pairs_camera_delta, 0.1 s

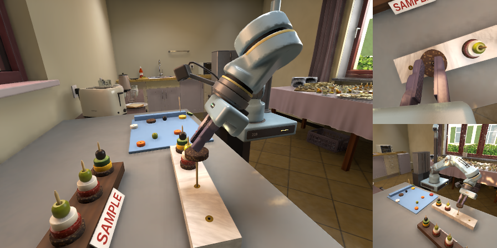R 20 28 329, -56 79 23, -5 -32 95, 16. Camera 269, -4 -95 -32

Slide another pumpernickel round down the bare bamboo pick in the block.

position x=+0 y=+0 z=+0 rotation rx=-0.1 ry=-0.1 rz=+0.0 grip=-4
